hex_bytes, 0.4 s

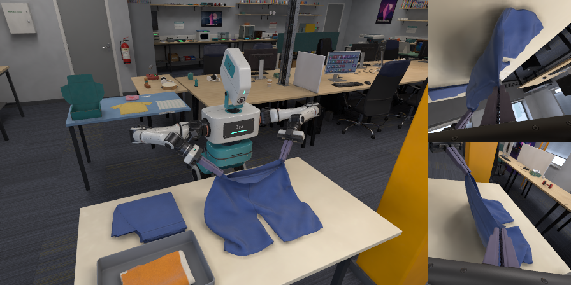R 31 641 946, 83 52 -21, -14 -17 -97, 5. L 348 643 1079, -41 52 -75, 81 -17 -56, 3. Base. Camera 1635, 0 46 89, 100 -1 0

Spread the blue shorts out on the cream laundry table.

803803808800800800F3380981180B800800800FFF7F9800801
